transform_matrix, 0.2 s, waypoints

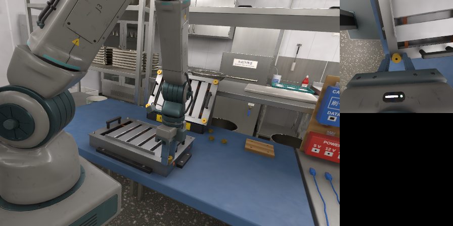R 377 -109 883, 0 0 -100, 99 11 0, 36. Base. Camera -78 -400 1221, 79 53 -32, 58 -81 11
matrix: -0.112 0.994 -0.003 0.377 0.994 0.112 -0.001 -0.109 -0.001 -0.003 -1.000 0.883; gripper: 0.036
base: 0.000 0.000 0.000

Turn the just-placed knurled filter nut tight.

matrix: -0.558 0.830 0.002 0.376 0.830 0.558 -0.003 -0.110 -0.004 0.000 -1.000 0.882
